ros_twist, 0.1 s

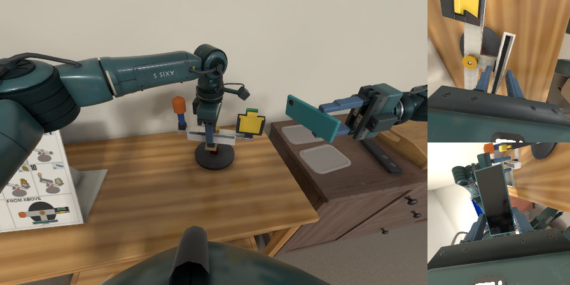R 388 -277 270, 4 98 -18, -1 -18 -98, 58. L 499 -38 158, 0 0 -100, -96 27 0, 32. Base. Head -6 43. Camera 112 -8 487, 73 -7 -68, -10 -100 0

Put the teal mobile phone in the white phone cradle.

right_twist: {linear: {x: 0.000, y: 0.000, z: 0.000}, angular: {x: 0.00, y: 0.00, z: 0.00}}
right_gripper: {position: 0.048}
left_twist: {linear: {x: -0.042, y: -0.039, z: 0.165}, angular: {x: -0.09, y: -0.08, z: -0.57}}
left_gripper: {position: 0.032}
cmd_vel: {linear: {x: 0.000, y: 0.000}, angular: {z: 0.00}}
head: {pan: 0.00, tilt: 0.00}
